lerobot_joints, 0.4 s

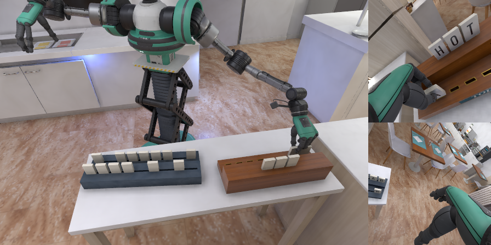R joints 109 62 -74 113 -99 92 -130, 462 -221 466, 0 0 -100, 100 0 0, 96, tips 15 -12 123, 21 106 124, 4 106 125, -13 107 122, -28 104 102. L joints -18 45 51 67 59 -52 -22, 275 767 79, 9 3 -100, -82 -57 -9, 2, tips 15 -33 124, 17 -55 126, 7 -45 63, -10 -43 56, -22 -42 51. Torso joints 338. Base. Camera 985 608 731, -69 -33 -64, -40 92 -4
{"right_j1.pos": 109.3, "right_j2.pos": 62.3, "right_j3.pos": -74.1, "right_j4.pos": 113.4, "right_j5.pos": -99.1, "right_j6.pos": 91.9, "right_j7.pos": -130.4, "right_grip.pos": 100, "right_thumb_x.pos": 14.9, "right_thumb_y.pos": -12.0, "right_thumb_z.pos": 123.1, "right_index_x.pos": 21.1, "right_index_y.pos": 105.6, "right_index_z.pos": 124.2, "right_middle_x.pos": 3.9, "right_middle_y.pos": 106.3, "right_middle_z.pos": 125.3, "right_ring_x.pos": -12.5, "right_ring_y.pos": 106.7, "right_ring_z.pos": 121.6, "right_little_x.pos": -28.2, "right_little_y.pos": 104.3, "right_little_z.pos": 102.2, "left_j1.pos": -17.6, "left_j2.pos": 45.0, "left_j3.pos": 51.4, "left_j4.pos": 67.3, "left_j5.pos": 58.8, "left_j6.pos": -51.8, "left_j7.pos": -21.5, "left_grip.pos": 2, "left_thumb_x.pos": 15.2, "left_thumb_y.pos": -33.3, "left_thumb_z.pos": 124.5, "left_index_x.pos": 16.6, "left_index_y.pos": -55.2, "left_index_z.pos": 125.7, "left_middle_x.pos": 6.7, "left_middle_y.pos": -45.4, "left_middle_z.pos": 62.9, "left_ring_x.pos": -10.1, "left_ring_y.pos": -43.0, "left_ring_z.pos": 55.8, "left_little_x.pos": -21.9, "left_little_y.pos": -41.9, "left_little_z.pos": 50.8, "t1.pos": 338.4, "forward.pos": 0.0, "left.pos": 0.0, "turn_left.pos": 0.0}

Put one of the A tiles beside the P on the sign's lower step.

{"right_j1.pos": 109.3, "right_j2.pos": 62.2, "right_j3.pos": -74.1, "right_j4.pos": 113.3, "right_j5.pos": -99.1, "right_j6.pos": 91.9, "right_j7.pos": -130.4, "right_grip.pos": 100, "right_thumb_x.pos": 14.9, "right_thumb_y.pos": -12.0, "right_thumb_z.pos": 123.1, "right_index_x.pos": 21.1, "right_index_y.pos": 105.6, "right_index_z.pos": 124.3, "right_middle_x.pos": 3.9, "right_middle_y.pos": 106.3, "right_middle_z.pos": 125.3, "right_ring_x.pos": -12.6, "right_ring_y.pos": 106.7, "right_ring_z.pos": 121.6, "right_little_x.pos": -28.2, "right_little_y.pos": 104.3, "right_little_z.pos": 102.2, "left_j1.pos": -17.1, "left_j2.pos": 44.9, "left_j3.pos": 50.9, "left_j4.pos": 66.5, "left_j5.pos": 58.9, "left_j6.pos": -51.2, "left_j7.pos": -22.1, "left_grip.pos": 0, "left_thumb_x.pos": 16.6, "left_thumb_y.pos": -36.4, "left_thumb_z.pos": 123.9, "left_index_x.pos": 17.1, "left_index_y.pos": -51.7, "left_index_z.pos": 124.7, "left_middle_x.pos": 6.7, "left_middle_y.pos": -44.5, "left_middle_z.pos": 63.3, "left_ring_x.pos": -10.4, "left_ring_y.pos": -42.4, "left_ring_z.pos": 55.9, "left_little_x.pos": -21.4, "left_little_y.pos": -41.5, "left_little_z.pos": 51.2, "t1.pos": 338.4, "forward.pos": 0.1, "left.pos": 0.0, "turn_left.pos": 0.0}
